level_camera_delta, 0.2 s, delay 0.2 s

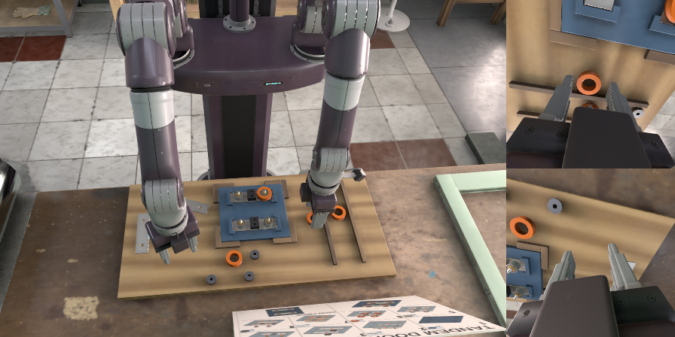R -140 812 402, 1 100 0, -88 0 -47, 52. L 178 850 528, 0 100 0, -10 0 100, 52. Base. Camera 899, 2 79 62, 100 -3 0

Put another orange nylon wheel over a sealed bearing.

R500500500 L502514498500500500500 B500500500
